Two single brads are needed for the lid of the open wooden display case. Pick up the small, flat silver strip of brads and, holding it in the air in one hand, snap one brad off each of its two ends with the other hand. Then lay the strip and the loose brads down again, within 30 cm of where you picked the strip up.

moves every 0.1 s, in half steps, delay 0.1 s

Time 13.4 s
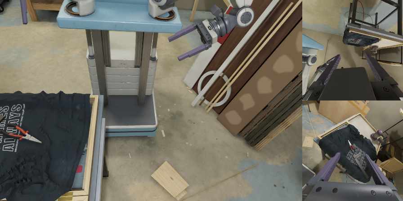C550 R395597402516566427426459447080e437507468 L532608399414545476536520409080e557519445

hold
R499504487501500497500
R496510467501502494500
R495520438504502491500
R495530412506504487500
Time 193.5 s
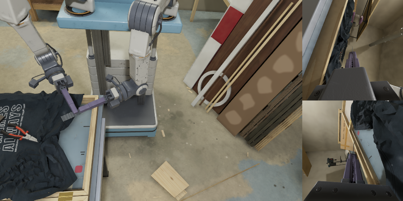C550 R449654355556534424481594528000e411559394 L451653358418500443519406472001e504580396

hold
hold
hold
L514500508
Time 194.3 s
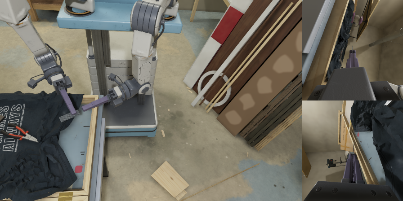C550 R447654353554534423481594528000e410559394 L453653359418500443520406472000e505580396

hold
hold
L498500497
L493502493
L490502487
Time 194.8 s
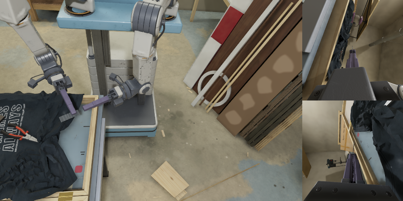C550 R447654353554534423481594528000e410559394 L454653360418500443520406472000e506580396

L488502484
L488502484
L490502487
L492500491
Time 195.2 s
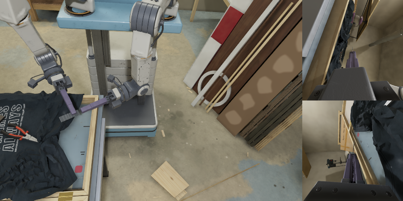C550 R447654353554534423481594528000e410559394 L452653357418500443520406472000e505580396

L494500494
L495498496
L495500496
hold
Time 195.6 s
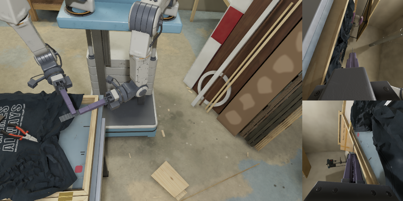C550 R447654353554534423481594528000e410559394 L451654356418500443520406472000e504580396

L496500498
hold
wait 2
L500498500500500500510
L500498500500500500507
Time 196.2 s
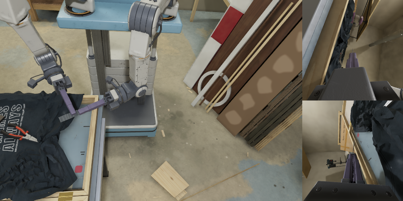C550 R447654353553534423481594528000e410559394 L450654356418500443520406472000e504580396

hold
L500500500
hold
hold
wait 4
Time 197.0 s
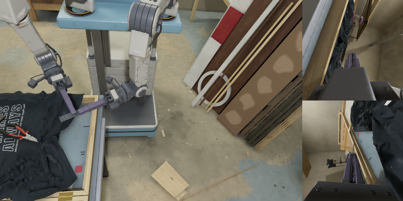C550 R447654353554534423481594528000e410559394 L450653356418500443520406472004e504580396

hold
hold
hold
L500500500500500500495
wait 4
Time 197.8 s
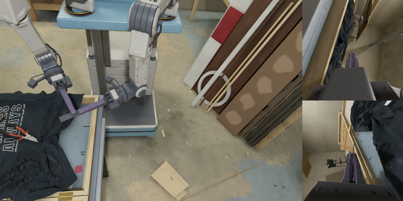C550 R447654353554534423481594528000e410559394 L450654356418500443520406472000e504580396

hold
hold
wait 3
L500500500505502492500
L500500500509506485500
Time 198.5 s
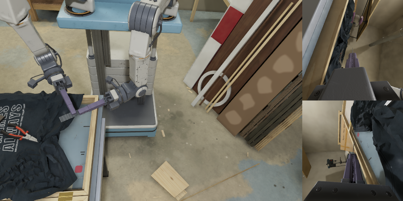C550 R447654353554534423481594528000e410559394 L450654356418500443520406472000e504580396

L500500500515510479500
L500500500515510479500
L501502502512508481500
L501504502508506486500
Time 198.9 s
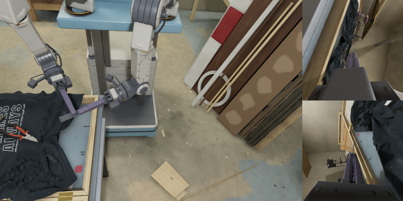C550 R447654353554534423481594528000e410559394 L450654356416512447509407465000e506573397

L499504503506502491500
L498506501
L498504504502500499500
L498504501
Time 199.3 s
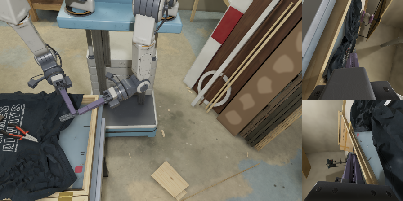C550 R447654353554534423481594528000e410559394 L450654356416520450502408461000e506569397

hold
hold
hold
R500500500500500500500 L500500500
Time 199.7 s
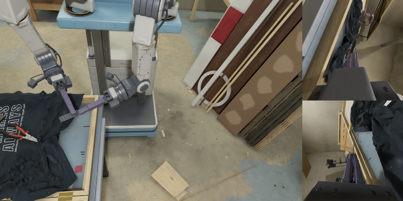C550 R447654353554534423480594528000e410559394 L450654356416519450502408461000e506569397

hold
hold
hold
hold
L503498501
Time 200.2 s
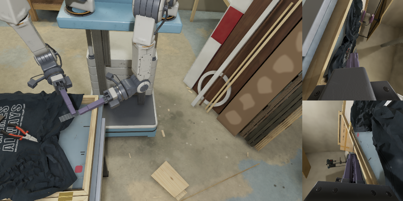C550 R447654353554534423480594528000e410559394 L450654356416520450502408461000e506569397

L504496502500500500510
R500500500504502495500 L507496503500500500507
R500502500507504489500 L506496501
R498502501511508484500 L503496501
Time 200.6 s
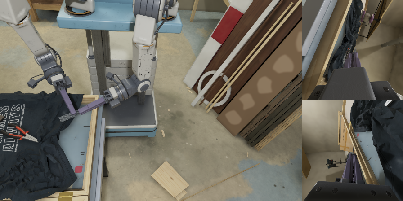C550 R447654353554534423481594529000e410559394 L451654356416520450502408461004e507569397

R499504503514510480500
R499502503514510480500 L500496500
R501502502513508483500 L499498498
hold
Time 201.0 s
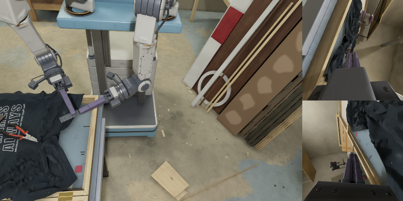C550 R447654354553534423493593536000e410560394 L451654356416520450502408461004e507568397

R500500500504502495500 L496500498
hold
hold
hold
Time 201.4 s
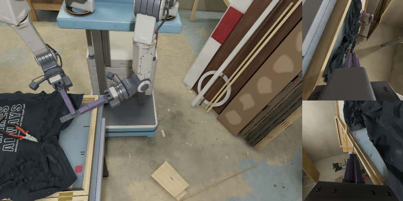C550 R447654354553534423498592539000e410560394 L451653356416520450502408461004e507568398

L497500499
L497502499
L494502499
hold
hold
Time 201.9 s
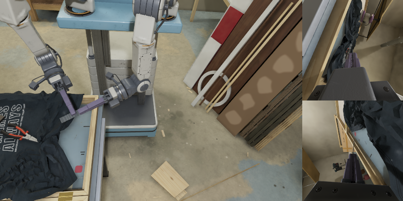C550 R447654354553534423498592539000e410560394 L450654356416520450502408461004e507569398

hold
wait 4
L500500500500500500495
hold
R500500500
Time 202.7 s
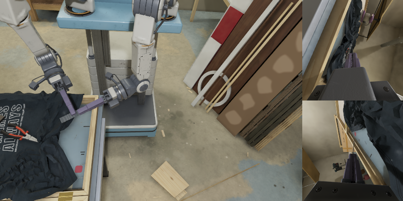C550 R447655354553535423498592539000e410560394 L450654356416519450502408461000e506569398

hold
hold
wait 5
L503498501507498503500
L506498501515496509500
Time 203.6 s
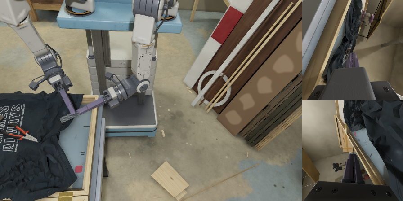C550 R447655354553534423498592539000e410560394 L450654356416520450502408460000e506569398

L507498503530492519500
L504498502546490528500
L501500502560486536500
L500500500567484541500
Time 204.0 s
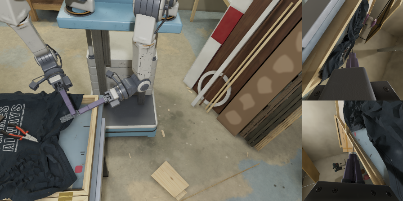C550 R447655354553534423498592539000e410560394 L451654356416519450515418444000e507568398

L500500500573484542500
L500500500574484544500
L500498500574484544500
L500500500567484541500
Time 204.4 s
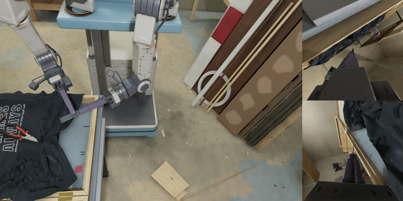C550 R447655354553534423498592539000e410560394 L451654356416519450538455419000e507568397

L500500500547488527500
L500500500526494515500
hold
hold
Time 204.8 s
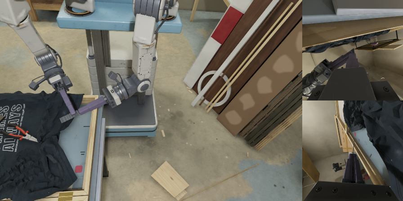C550 R447655354553534423498592539000e410560394 L451654356416520450548484414000e507568398

hold
hold
L500500500477506486510
L500500500452512471508
L500500500426516456500
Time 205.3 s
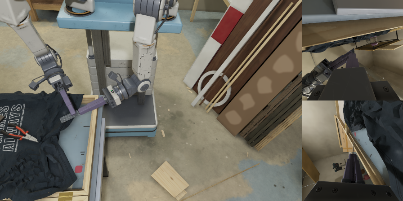C550 R447655354553534423498592539000e410560394 L451654356416520450547481414005e507568397

L500498500412520448500
L501500502408522446500
L501498502411520447500
L499498503426518456500
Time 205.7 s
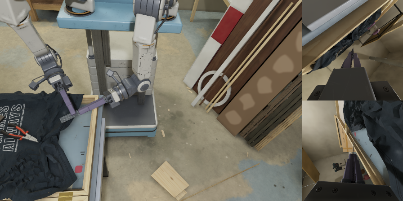C550 R447655354553534423498592539000e410560394 L451654356416520450526433430006e507568398

L496496505444512466500
L493498504467508480500
L493498504
L494498501493502497500
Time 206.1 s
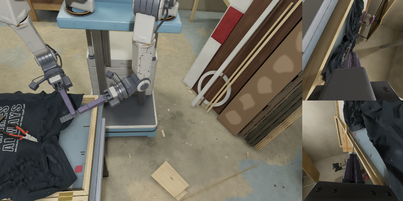C550 R447655354553534423498592539000e410560394 L450653357416520450504409458006e506568398

L494500499
L495500496
L495502496
hold
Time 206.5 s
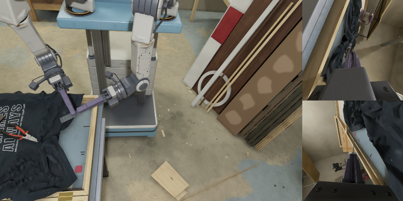C550 R447655354553534423498592539000e410560394 L449653357416519450502408461006e506568398

L497500499
hold
hold
L500500500500500500494
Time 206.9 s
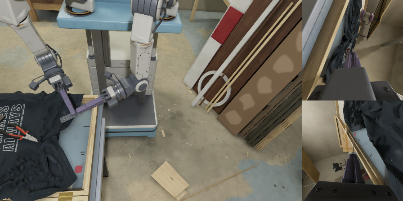C550 R447655354553534423498592539000e410560394 L449653356416519450502408461006e505568398

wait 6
L500500500500500500500
hold
hold
hold
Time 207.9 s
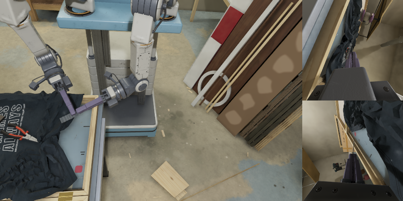C550 R447655354553534423498592539000e410560394 L449653356416519450502408461002e505568398

hold
L500502500
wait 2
L501500502
L502500503
L505500504
L505500504
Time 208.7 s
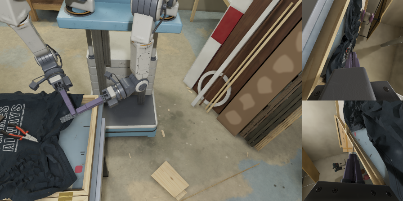C550 R447655354554534423498592539000e410560394 L449653356416519450502408461002e505568398

L508498505
hold
hold
hold
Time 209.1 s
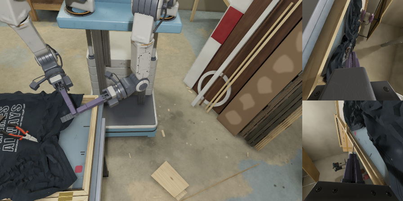C550 R448655354554534423498592539000e410560394 L449653357416520450502408461002e506568398

L508498505
hold
L509498506
L510498505
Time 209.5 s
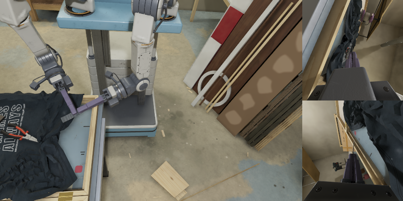C550 R448655354554534423498592539000e410560394 L450653357416520450502408461002e506568398

hold
hold
hold
L507498503
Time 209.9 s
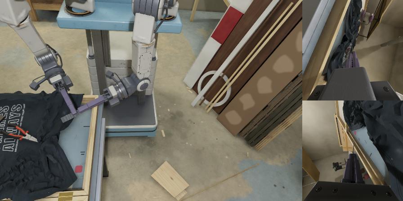C550 R448655354554534423498592539000e410560394 L450653357416519450502408461001e506568398

L508498505
hold
L510498505
hold
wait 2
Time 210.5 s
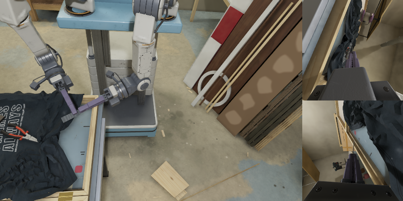C550 R448655354555534424498592540000e410560394 L450653358416519450502408461001e506568398

L510498505
L511496507
L514496508
L515496509
L514496508
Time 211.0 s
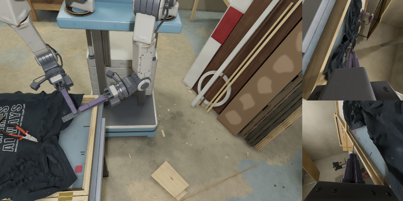C550 R449654355555534424498592540000e410560394 L451653358416520450502408461001e507568398

hold
hold
hold
hold
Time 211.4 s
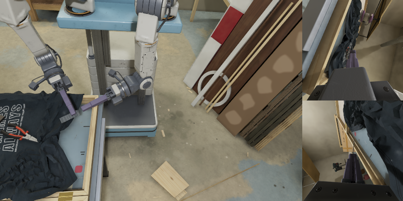C550 R447655354554534423498592539000e410560394 L453653359416520450502408461000e508567398

L500500500
L500500500500500500510
L498500497500500500507
L495500496
L491502494
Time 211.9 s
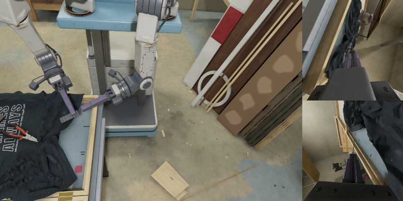C550 R447655354553534423498592539000e410560394 L453653359416519450502408461004e508567398

L490502492
L490502492
L491502494
L492502495
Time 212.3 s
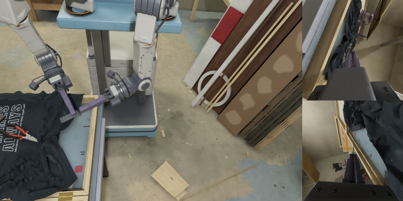C550 R447655354553534423498592539000e410560394 L451653357416519450502408461004e507568398

L492502495
hold
L496500498
L497500499
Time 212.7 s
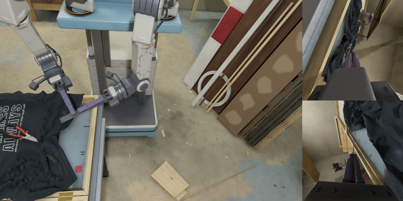C550 R447655354553534423498592539000e410560394 L450653357416519450502408461004e506568398

hold
hold
hold
L500500500500500500495
hold
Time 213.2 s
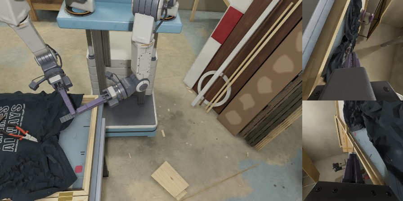C550 R447655354553534423498592539000e410560394 L449653356416519450502408461004e506568398

hold
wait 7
L514496508500500500518
L529490517501500497528
R499500498499498506500 L551476530506500491500
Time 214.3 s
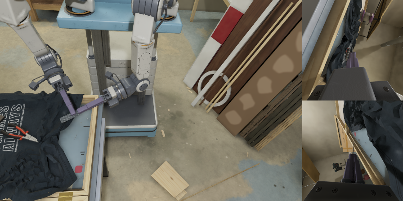C550 R447655354553534423498592539000e410560394 L450653357416519450502408461000e506568398

R500500496497494511500 L566464539513500483509
R499500491494490520500 L575454546519500474500
R500500488492486526500 L579448548522500470509
R499500487490482530500 L580448550521500469500
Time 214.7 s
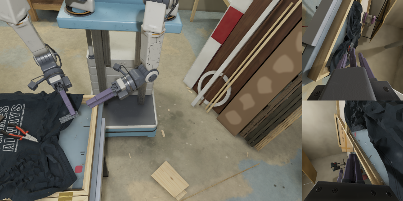C550 R447655353554536424492592538000e410559394 L460648362418529451495411455037e514556400

R499500487489482532500 L579450548521500469504
R499500487489480535500 L567458541518500472500
R499502487489480535500 L551466530515500479500
R499502487490478534500 L530480519
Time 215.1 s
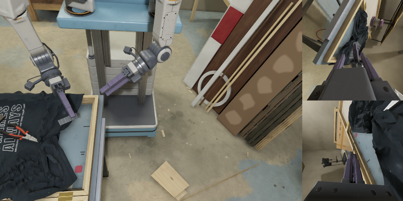C550 R447655351554542427471591530000e412555395 L473640370425549456479419445050e522536412

R499502487490478534500
R499502487489478532500
R497502488489478532500
R497504488489476532500
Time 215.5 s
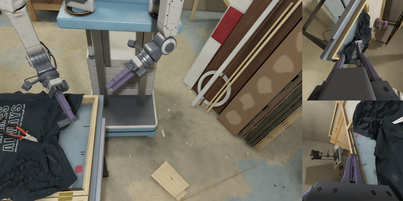C550 R447655348554548431450584519000e413551397 L477637373428555458475422442050e524531417

R497502488489476532500
R499504487491476531500
R500504488491476531500
R500504488491476531500
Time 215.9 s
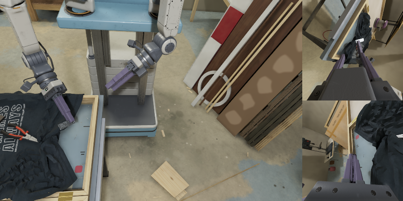C550 R446656346554554436433574506000e415549398 L477637373428555458475422442050e524531417

R500502488491474531500
R498504489491474531500
R497504488491474531500
R498504489491474531500
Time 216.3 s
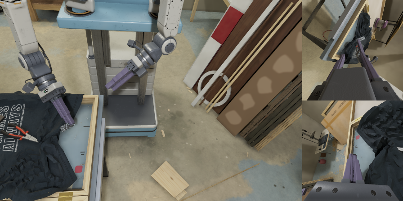C550 R446656344553561441421560491000e417546399 L477637373428555458475422442050e524531417

R500504488492474529500
R500506488492472529500
R498506489492472529500
R498504489493472530500
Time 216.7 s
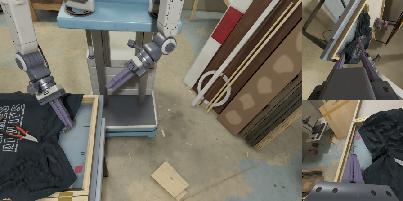C550 R446657342551567446414545475000e419545399 L477637373428555458475422442050e524531417

R498504489494472529500
R500504488493472528500
R498506489493470528500
R498506489493470528500
